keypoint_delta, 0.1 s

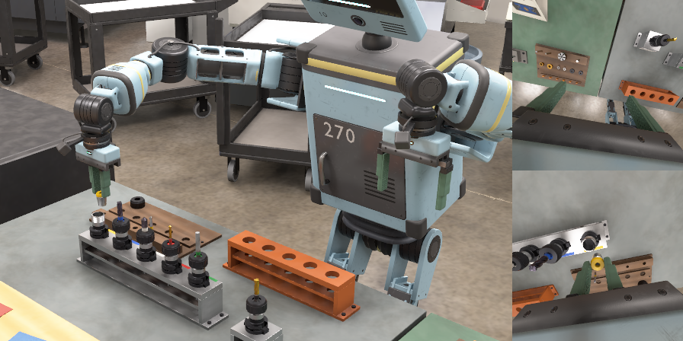R -374 829 1774, 1 100 1, -76 0 65, 24. L 284 619 1319, 0 100 1, -76 0 65, 110. Base. Camera 1021, 0 40 92, 100 0 0

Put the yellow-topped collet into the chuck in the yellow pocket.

R494495476481500516517500485 L500500500 B500500500
